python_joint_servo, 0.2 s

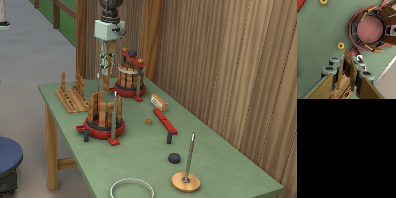R joints -21 46 94 1 42 18, 802 297 261, -3 0 -100, 3 -100 -1, 13. Torso joints 239. Base. Camera 1955 -819 832, -57 72 -40, 76 65 9
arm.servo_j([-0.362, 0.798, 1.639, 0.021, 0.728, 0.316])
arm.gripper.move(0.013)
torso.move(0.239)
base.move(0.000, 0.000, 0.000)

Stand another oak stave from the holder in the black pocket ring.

arm.servo_j([-0.331, 0.866, 1.530, -0.005, 0.742, 0.242])
arm.gripper.move(0.000)
